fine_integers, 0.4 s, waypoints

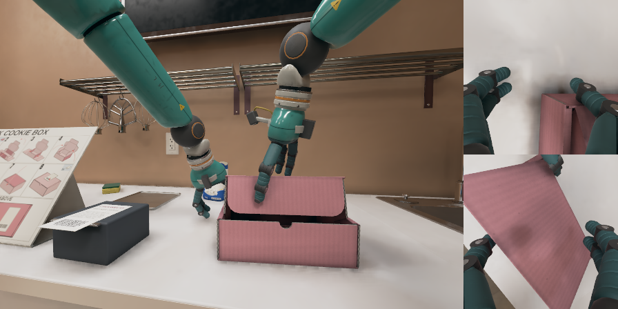R 559 -15 1046, 33 16 -93, 88 -42 24, 118, tips 0 -68 145, 12 67 147, -12 67 147. L 659 116 952, 49 -22 -85, 7 -96 29, 80, tips 0 49 146, 12 -48 147, -12 -48 147. Base. Head 9 2. Camera 197 15 1109, 99 16 -3, 16 -99 0
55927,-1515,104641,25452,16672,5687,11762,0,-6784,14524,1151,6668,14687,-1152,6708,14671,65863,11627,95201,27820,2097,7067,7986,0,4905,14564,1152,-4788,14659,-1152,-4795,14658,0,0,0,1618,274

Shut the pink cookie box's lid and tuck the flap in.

56486,-1449,103066,25583,16938,5224,10262,0,-6189,14679,1151,6701,14678,-1151,6651,14636,65798,11595,94947,27860,1958,7060,7980,0,4895,14552,1151,-4818,14659,-1151,-4826,14658,-14,-12,-2,1604,276
